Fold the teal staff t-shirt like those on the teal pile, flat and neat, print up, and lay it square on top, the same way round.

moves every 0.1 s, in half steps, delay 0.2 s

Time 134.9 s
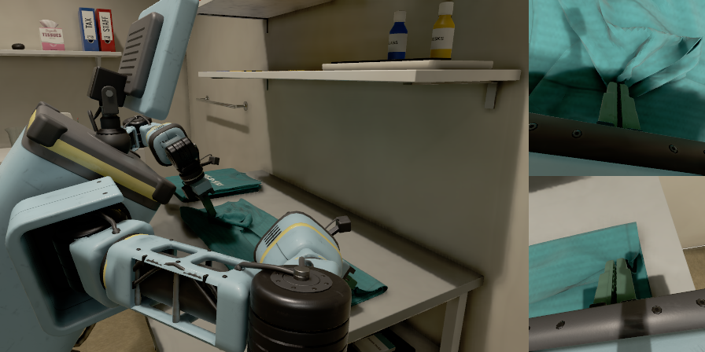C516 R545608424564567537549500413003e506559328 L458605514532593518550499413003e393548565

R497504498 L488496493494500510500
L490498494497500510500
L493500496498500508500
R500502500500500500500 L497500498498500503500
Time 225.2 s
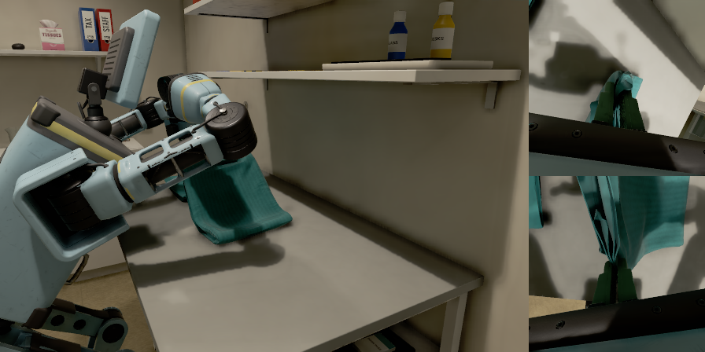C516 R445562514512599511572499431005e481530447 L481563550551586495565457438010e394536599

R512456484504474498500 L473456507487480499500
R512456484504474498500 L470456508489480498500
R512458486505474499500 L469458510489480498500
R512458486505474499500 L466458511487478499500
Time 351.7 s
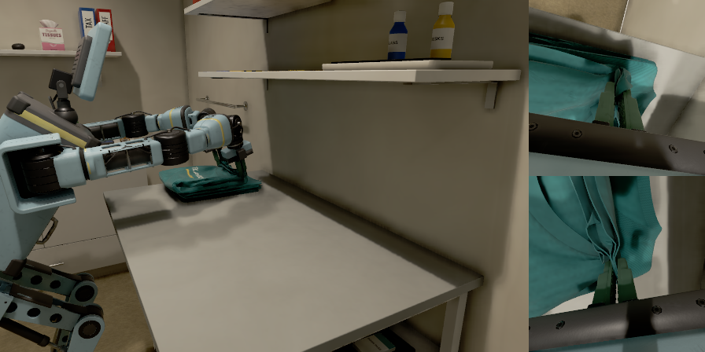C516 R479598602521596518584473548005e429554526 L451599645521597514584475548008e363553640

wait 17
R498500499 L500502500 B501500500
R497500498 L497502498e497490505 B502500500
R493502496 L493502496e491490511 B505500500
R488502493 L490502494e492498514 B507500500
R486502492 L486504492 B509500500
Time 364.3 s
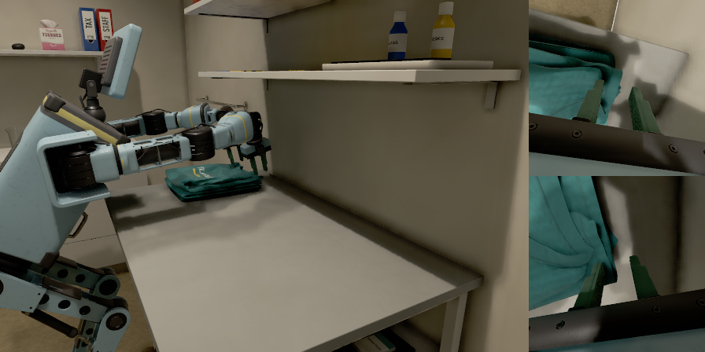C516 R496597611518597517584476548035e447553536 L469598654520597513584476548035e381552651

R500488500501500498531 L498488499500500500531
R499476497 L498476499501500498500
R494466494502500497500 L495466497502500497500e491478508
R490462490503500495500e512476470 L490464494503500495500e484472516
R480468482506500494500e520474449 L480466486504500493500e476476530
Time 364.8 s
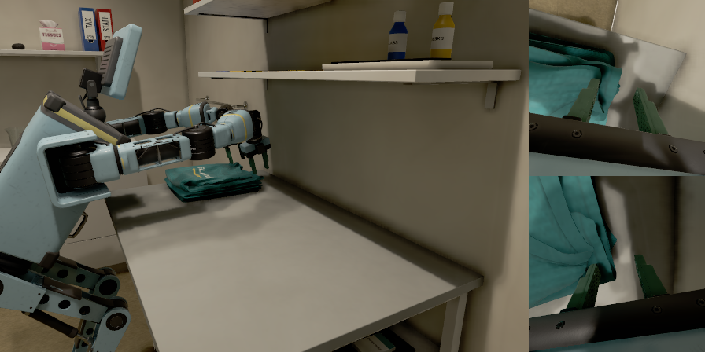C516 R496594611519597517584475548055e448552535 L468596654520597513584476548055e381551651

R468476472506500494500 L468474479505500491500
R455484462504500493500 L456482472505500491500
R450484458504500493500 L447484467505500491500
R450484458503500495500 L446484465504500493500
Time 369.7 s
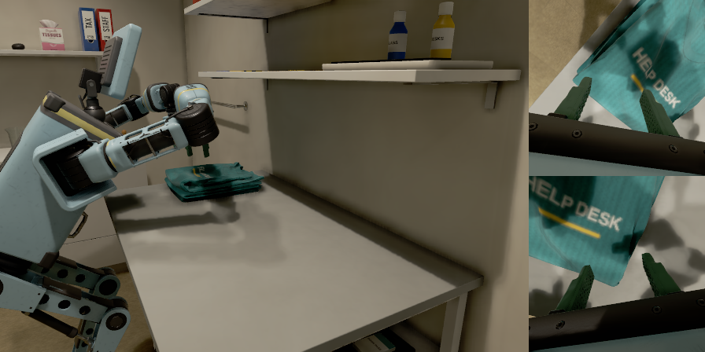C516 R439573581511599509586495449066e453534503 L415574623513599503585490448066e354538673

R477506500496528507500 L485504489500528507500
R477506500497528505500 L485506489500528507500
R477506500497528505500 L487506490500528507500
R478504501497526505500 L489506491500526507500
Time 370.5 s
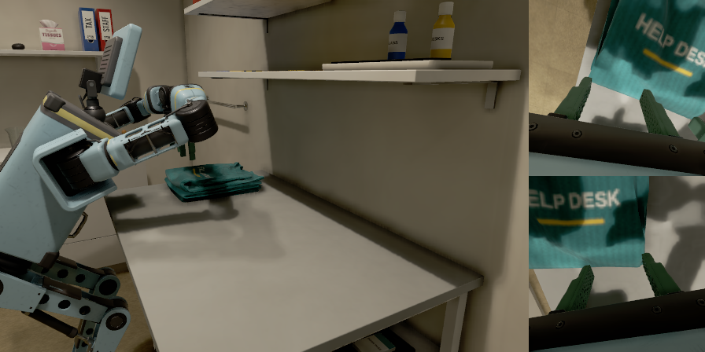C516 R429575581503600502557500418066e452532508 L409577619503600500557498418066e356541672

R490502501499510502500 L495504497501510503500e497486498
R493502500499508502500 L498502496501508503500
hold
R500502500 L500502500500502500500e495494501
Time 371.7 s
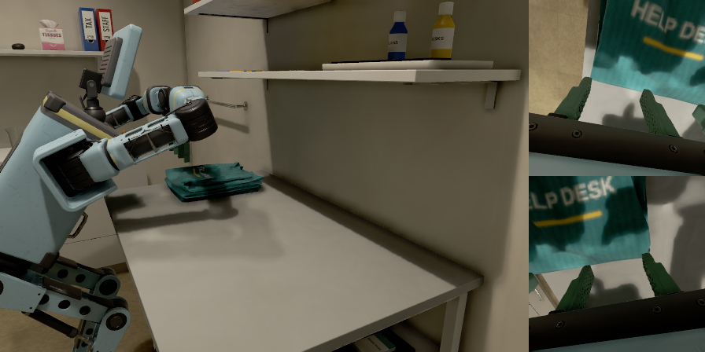C516 R425577581500600500546500411066e451531510 L407579617500600500546500411066e356538672

R495530497 L498532496
R495532497 L495534497
R496534495 L497534498
R498534496 L498534499
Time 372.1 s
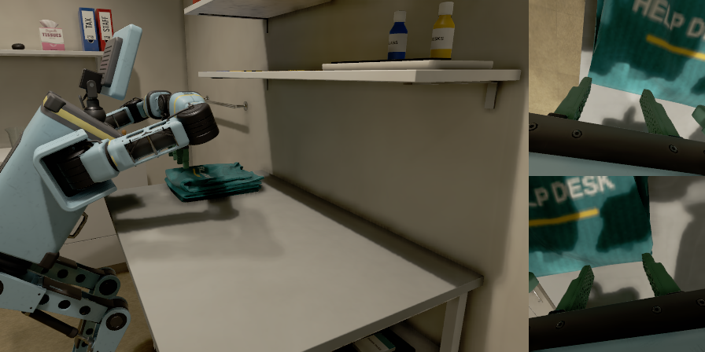C516 R425583580500600500546500411066e453534509 L406585617500600500546500411066e356541673

R498534499e504508498 L498534499
R498534499e503508499 L498534499
R498534499 L498534499
R498534499 L501534498
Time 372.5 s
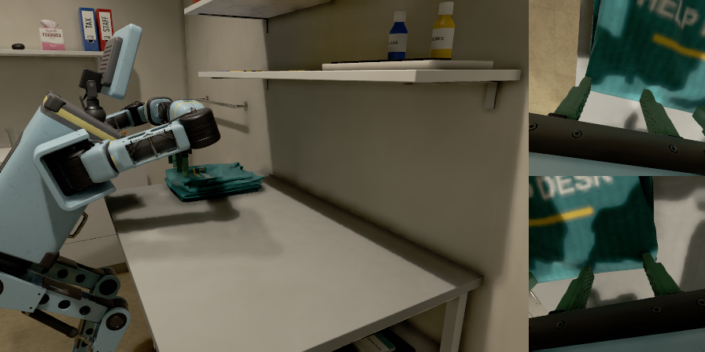C516 R424591580500600500546500411066e454537509 L406592616500600500546500411066e356545674

R500532500 L500532500
R500530500 L500530500
R500524500 L500524500
R500516500 L500516500
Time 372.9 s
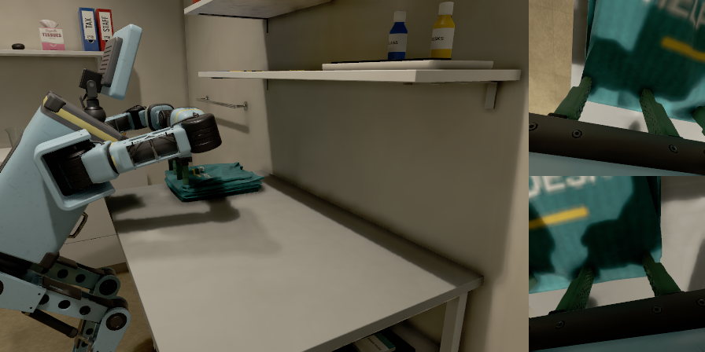C516 R424598580500600500546500411066e455541509 L406600616500600500546500411066e356549674

L500508500
R500504500 L500504500
hold
hold
hold
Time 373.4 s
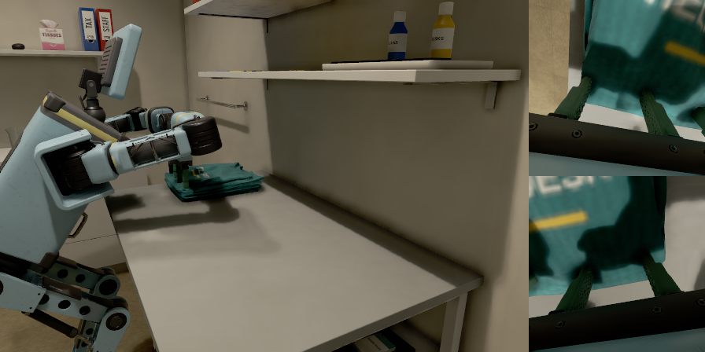C516 R424601580501600500546500411066e455543510 L406602616500600500546500411066e356551675

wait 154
R500506500 L500506500
R500508500 L500508500
R500510500 L500510500
R500510500 L500512500
hold
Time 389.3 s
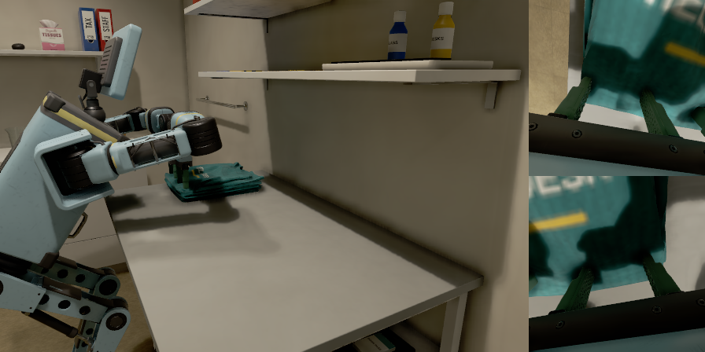C516 R424601580501600500546500411066e455543510 L406603616500600500546500411066e356551675

hold
hold
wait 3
R501498498 L499498502
R501484498 L499486502
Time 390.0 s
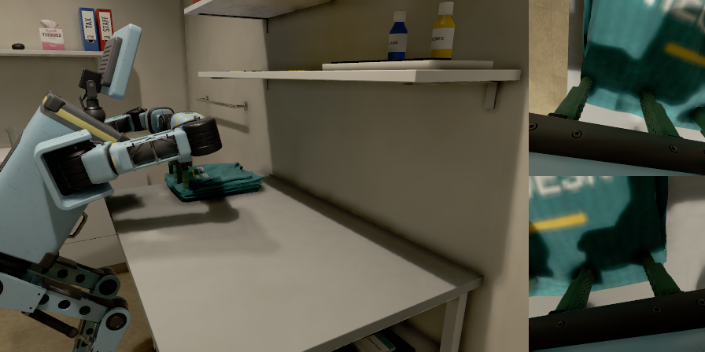C516 R424601580501600500546500411066e455543510 L406603616500600500546500411066e356552675

R500470500 L500472500e496476500
R500458500 L500458500e497472498
R502452501 L500452500e499476497
R505452503 L503452502e499476495
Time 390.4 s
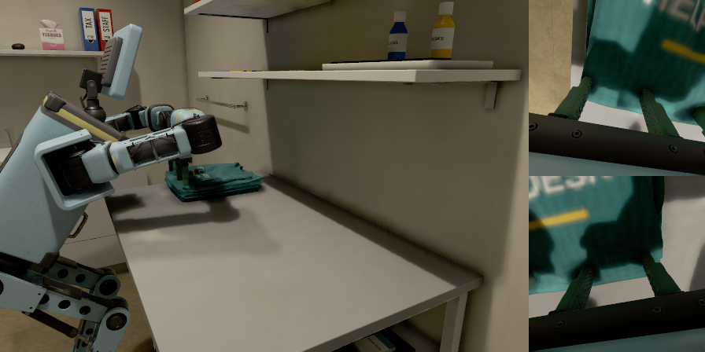C516 R424597580500600500546500411066e455542509 L406598616500600500546500411066e356549674

R506452506 L507452504
R509456505 L507454504
R507462504 L507462504
R505472503 L507472504
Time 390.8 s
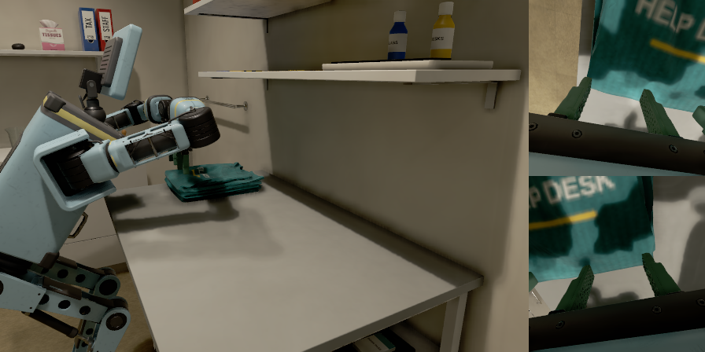C516 R425586580500600500546500411066e453537509 L407588617500600500546500411066e356544673

R503486502 L503486502
hold
hold
hold
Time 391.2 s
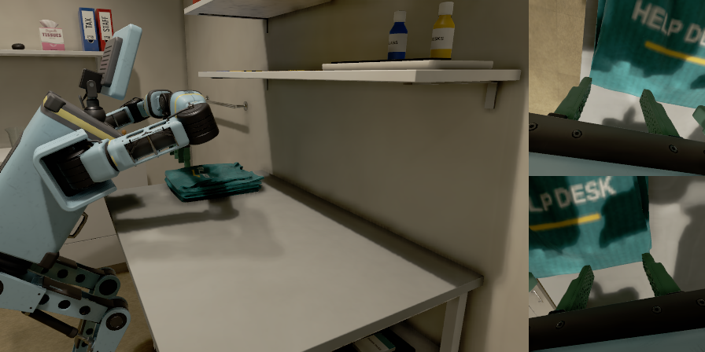C516 R426581581500600500546500411066e452534509 L408583617500600500546500411066e356541672

R509502505500500500480 L510500503500500500480
R519502506 L519500506
R531504511e500500500 L531504511
R539506513 L537506512
R540510514 L539508513
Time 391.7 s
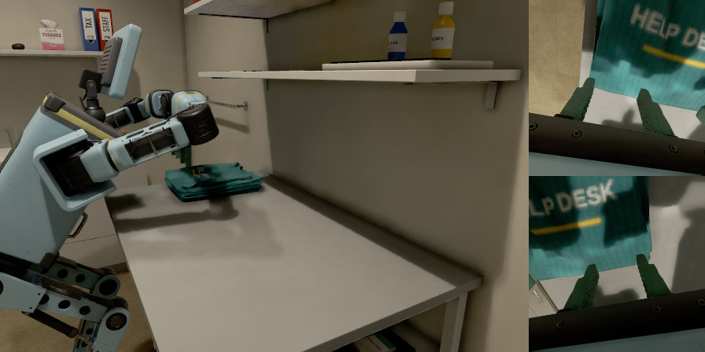C516 R428581582500600500546500411046e453535509 L410583618500600500546500411051e357541672

R540514514 L540510514
R538516515 L540514511
R534520513 L535518511
R531528511 L533526510
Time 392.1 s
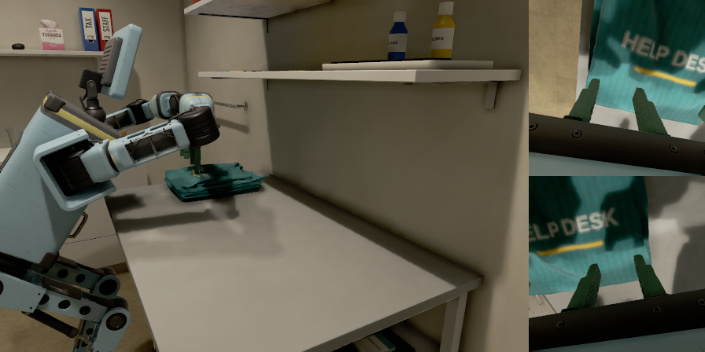C516 R436583585500600500546500411046e453536510 L418584621500600500546500411046e361543670

R530536512 L531534511e513510494
R521542507 L521538507
R511542504 L512540502
R504542500 L506542501
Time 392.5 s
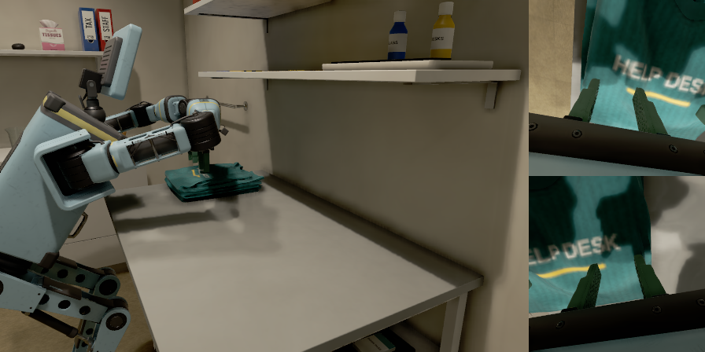C516 R444589587500600500546500411046e454540512 L426590623499600500546500411046e364545668

R502540501 L502538501
R500532500e503510499 L500532500
R500522500 L500522500
R500510500 L500510500
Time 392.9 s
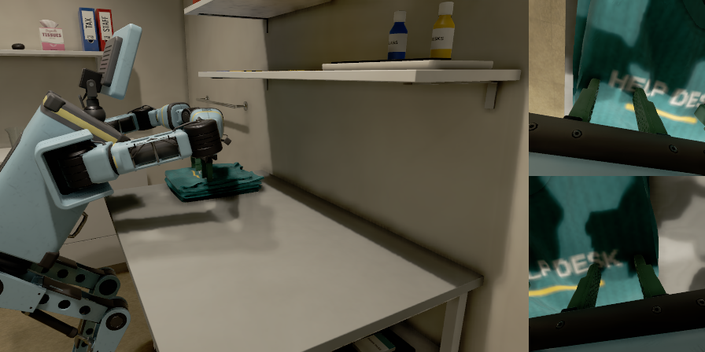C516 R445598588500600500546500411046e455545512 L427599624500600500546500411046e365550668

L500504500
R500504500
hold
hold
hold
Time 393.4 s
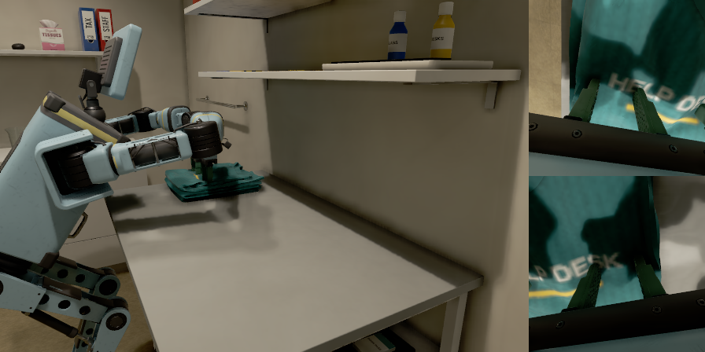C516 R445601588500600500546500411046e455546512 L427601624500600500546500411046e365551668

hold
R500506500 L500508500
R500508500 L500512500
R500508500 L500510500
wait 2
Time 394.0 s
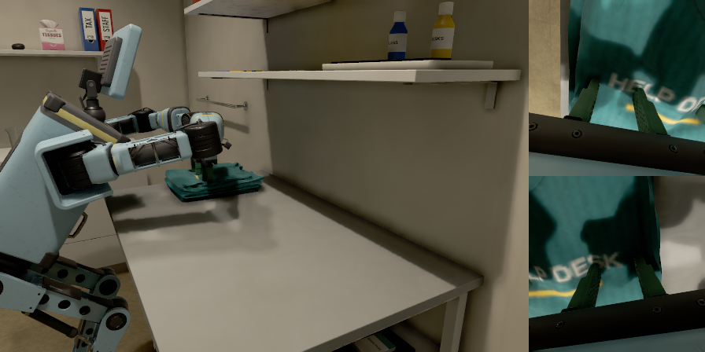C516 R445601588500600500546500411046e455546512 L427602624500600500546500411046e365552668

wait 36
R500496500 L500498500
R500486500 L500486500
R500472500 L500472500
R500458500 L502460501e497476498
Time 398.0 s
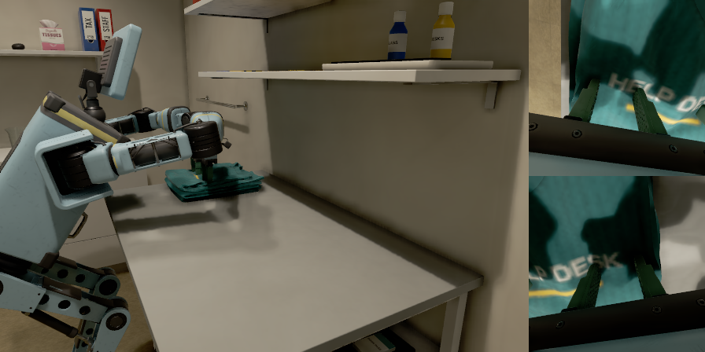C516 R445600588500600500546500411046e455546512 L427601624500600500546500411046e365551668

R505454503501500498500 L505454503501500498500e498472496
R510454506505500496500 L510454506503500495500e501472494
R519460511504500493500 L519460511504500493500
R527466513504500493500 L527464513504500493500
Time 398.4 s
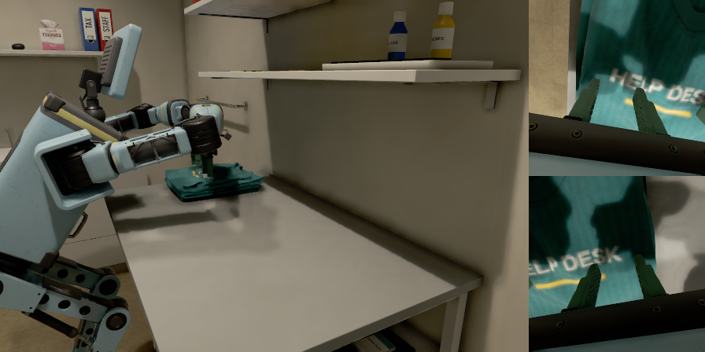C516 R446592588501600501546500411046e454542512 L428593624501600501546500411046e365547668

R533476519505500491500 L532474516505500491500
R537480519506500490500 L537482519506500490500
R534488517506500490500 L534490517508500491500
R524494514507500492500 L524496514507500492500
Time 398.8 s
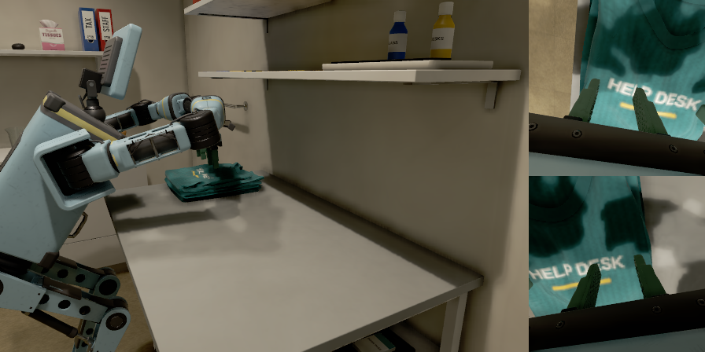C516 R452585592507600504546500411046e453539513 L434586627507600504546501411046e366543666

R514498508 L514498508
R505500503
Re498494499
hold
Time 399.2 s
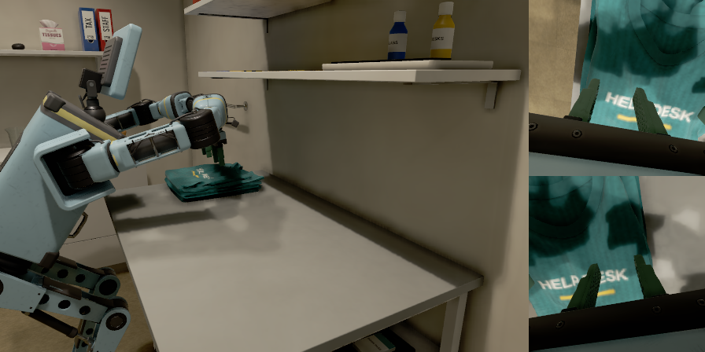C516 R457583594511599508546502411046e453538513 L439585630511599508546502411046e367543664

hold
hold
hold
R505510503496500502500 L504508505498500503483
R511518504494500506500 L510518510494500506500
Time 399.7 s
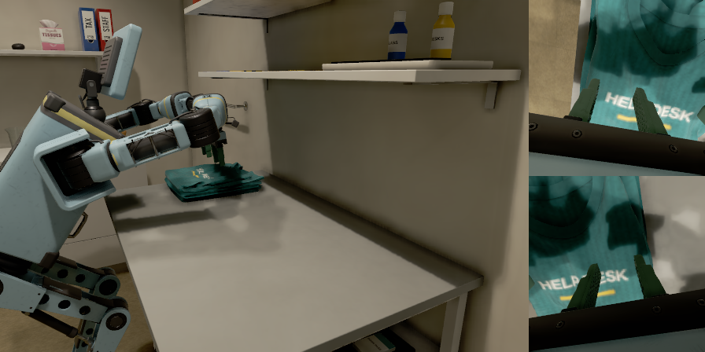C516 R457583594512599508546502411046e453538513 L439585630511599508546502411046e367543664

R517528507494500510500 L515528513492500509500
R518536508494500510500 L517532514493500512500
R512540507494500510500 L513536510493500512500
R507538504494500510500 L506538506494500510500
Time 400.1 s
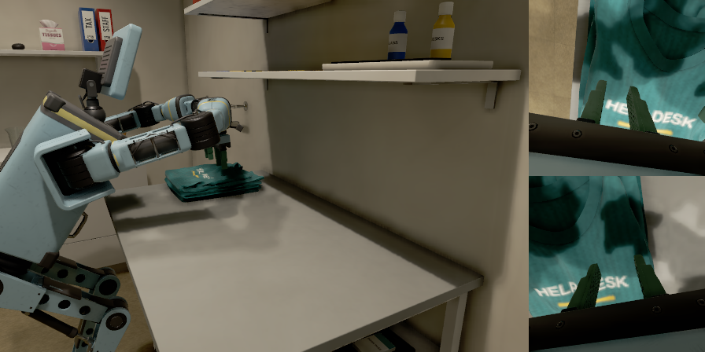C516 R459588595506600504546501411046e453540516 L441589632506600503546500411029e369545663

R503540502496500507500 L502538504497500505500e503514499
R500540500 L501540503
R500534500 L500534500
R500526500 L500526500
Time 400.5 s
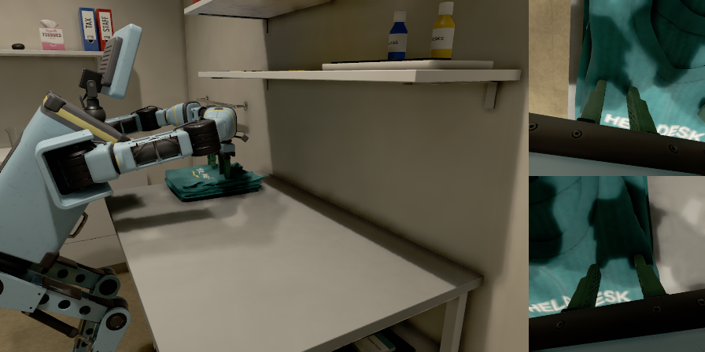C516 R461597596500600500546500411046e453546520 L442598633500600500546500411029e372549662

R500514500 L500514500
hold
hold
R500504500 L500502500
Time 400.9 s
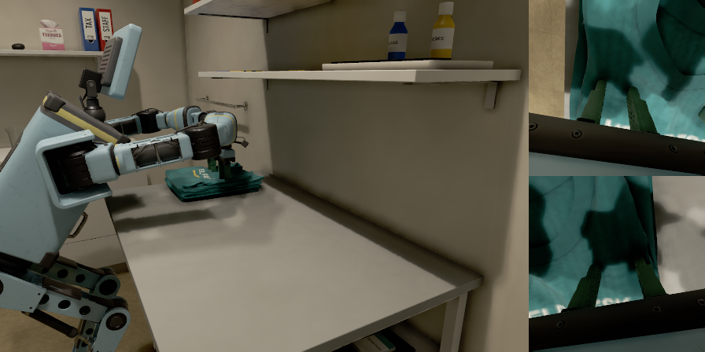C516 R461601596500600500546500411046e454549519 L442602633500600500546500411029e372552662

hold
R500506500 L500506500
R500510500 L500510500
R500512500e500500500 L500512500
Re499494502
hold
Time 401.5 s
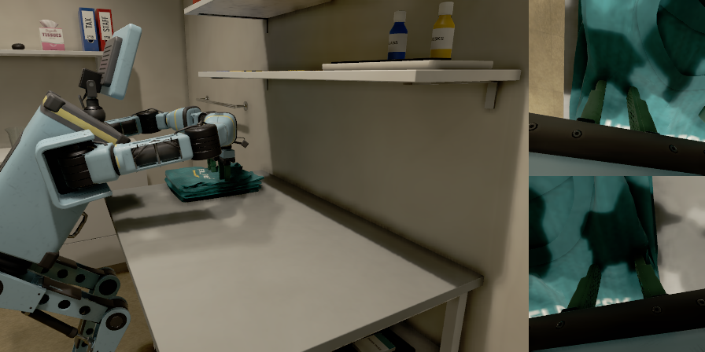C516 R461602596500600500546500411046e454549519 L442603633500600500546500411029e371552662

hold
L500508500499500502497
L500508500500500500490
L502508501500500500504
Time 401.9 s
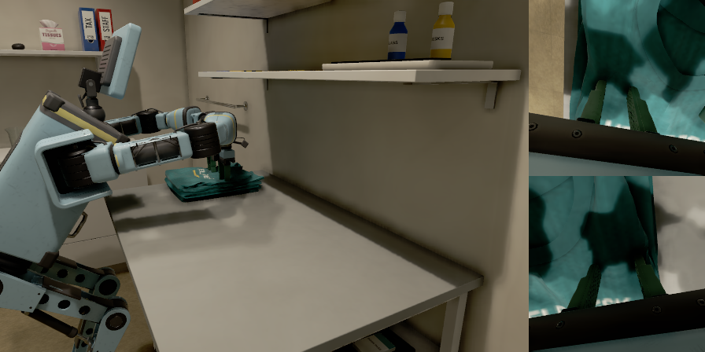C516 R461602596500600500546500411046e454548519 L442603633500600500546500411028e372552662

L502508501499500502509
hold
hold
hold
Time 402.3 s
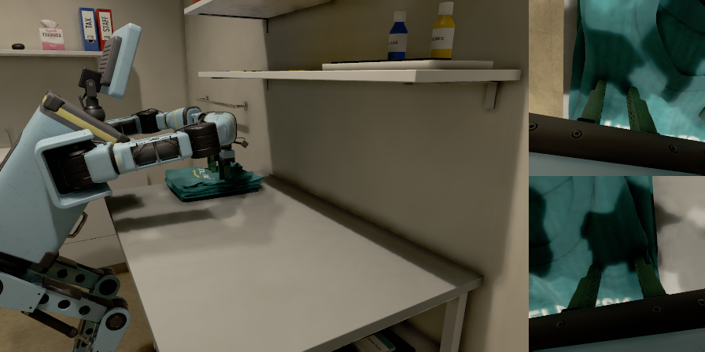C516 R461602596500600500546500411046e454548519 L442603633500600500546500411029e372552662

hold
L500510500
L499512502
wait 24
R500506500 L502504501
R500502500 L502494501
R500496500 L499482502
R500490500 L499472502
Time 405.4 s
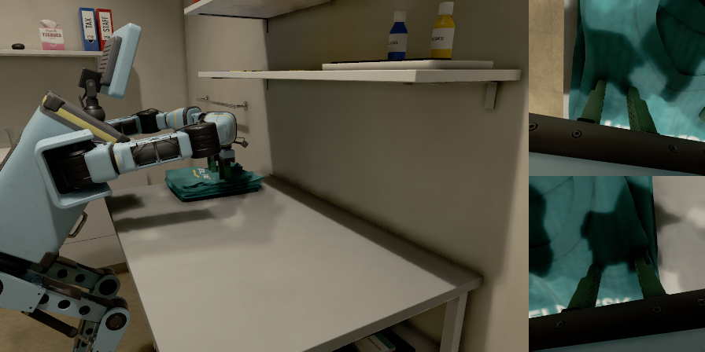C516 R461601596500600500546500411046e454548519 L442602633499600500546500411029e372552662

R500484500 L502466501501500498500
R500480500 L506468501
R500478500 L516470509501500498500
R499478502 L528472516502500497500
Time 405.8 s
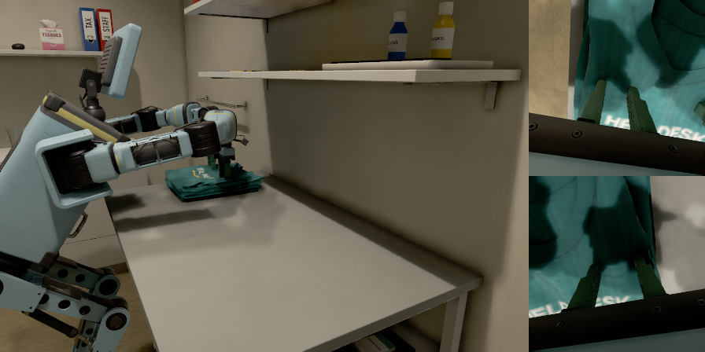C516 R461598596500600500546500411046e453546519 L443596634500600501546500411029e372549661

R500478500501500498500 L536480518503500495500
R500478500503500495500 L541488521503500495500
R501478498504500493500 L543496525
R499480497504500493500 L543506525
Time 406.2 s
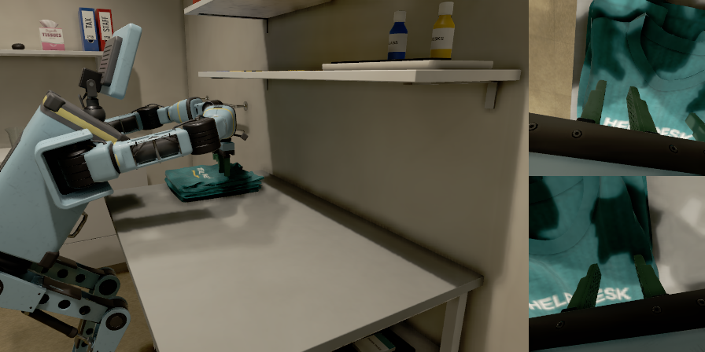C516 R461594596501600501546500411046e453544519 L449591637503600502546501411029e374547658

R496480495503500495500 L540514523
R496480495503500495500 L536520521
R497480494504500493500 L524524514
R495480493504500493500 L511526504e504508493
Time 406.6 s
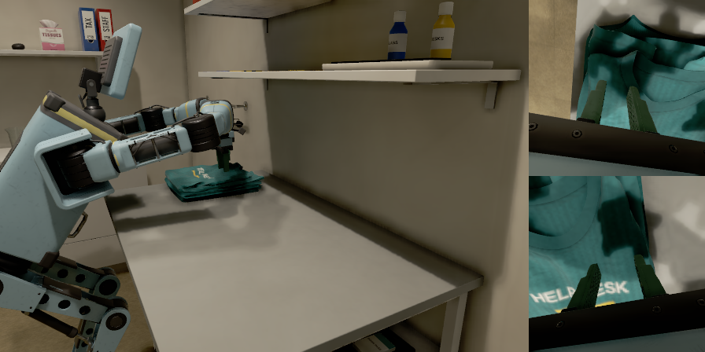C516 R460589595506600504546501411046e453542517 L458593642503600502546500411029e380548651

R492482493503500495500 L503530502e501510503
R494484494502500497500 L500532500e496512507
R499488495502500497500 L500528500
R498494496 L500520500
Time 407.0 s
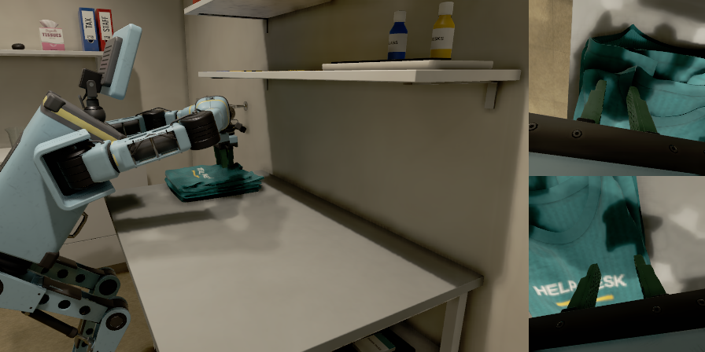C516 R459585594511599506546501411046e453539514 L460599644503600502546501411029e382550648

L500512500
hold
R500500500 L500500500500500500497
L500500500500500500509
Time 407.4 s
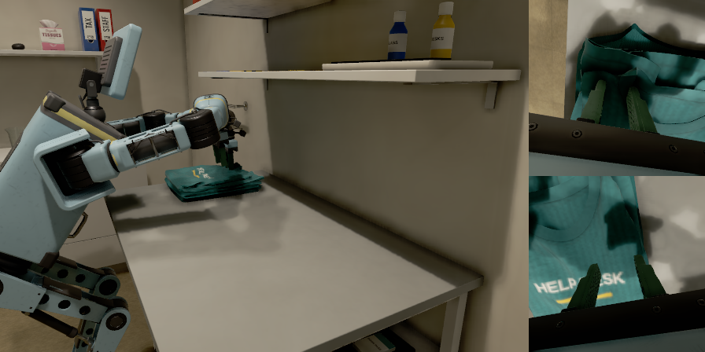C516 R459584593512599507546501411046e453538513 L460603643504600503546501411029e382552649

hold
hold
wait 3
L500506500
L500512500
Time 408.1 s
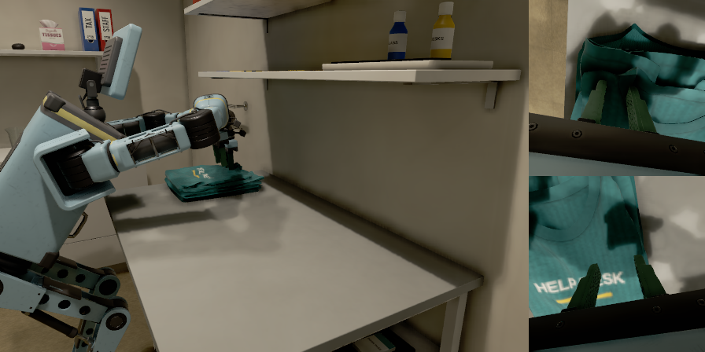C516 R459584593512599507546501411046e453538513 L460603643504600503546501411028e382552649

hold
hold
L502508501
hold
hold
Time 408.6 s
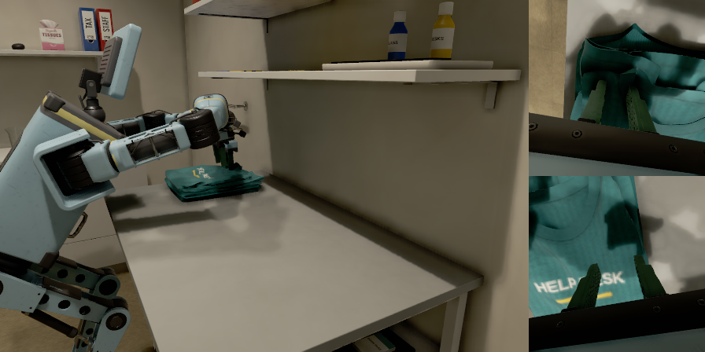C516 R459584593512599507546501411046e453538513 L460603643504600503546501411028e382553649

hold
L500494500500500500518
L500480500
L498462499
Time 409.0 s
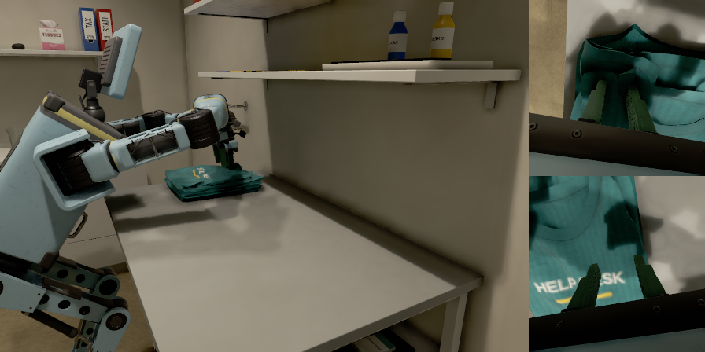C516 R459584593512599507546501411046e453538513 L460603644504600503546501411028e382553649

L495450497
L488452493502500497500
L479462488503500495500
L465468480503500495500
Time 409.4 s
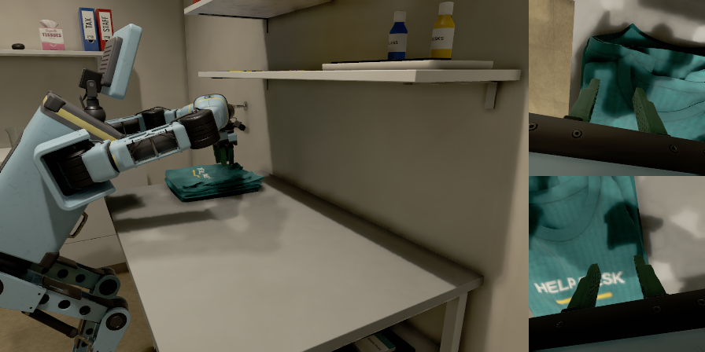C516 R459584593512599507546501411046e453538513 L460595643504600503546501411046e382549649

L452474470504500493500e462478545
L450478467e462478538
L452484468502500497500
L453490469501500498500
